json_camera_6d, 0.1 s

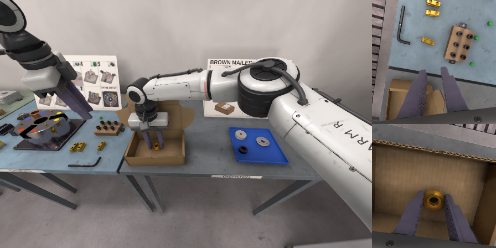R -128 94 534, 0 73 68, -100 2 -2, 37. L -334 -40 418, -1 61 80, -36 -74 56, 26. Base. Head -5 43. Camera 457, 0 -73 -68
{"right": {"position": [-0.128, 0.094, 0.534], "rotation": [0.031, 0.683, -0.730, -1.000, 0.022, -0.022], "gripper": 0.037}, "left": {"position": [-0.334, -0.040, 0.418], "rotation": [-0.932, 0.284, -0.226, -0.363, -0.743, 0.562], "gripper": 0.026}, "base": [0.000, 0.000, 0.000], "head": [-0.092, 0.752]}

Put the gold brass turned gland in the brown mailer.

{"right": {"position": [-0.127, 0.098, 0.540], "rotation": [0.031, 0.683, -0.730, -1.000, 0.021, -0.023], "gripper": 0.047}, "left": {"position": [-0.334, -0.040, 0.418], "rotation": [-0.932, 0.284, -0.226, -0.363, -0.743, 0.562], "gripper": 0.026}, "base": [0.000, 0.000, 0.000], "head": [-0.092, 0.752]}
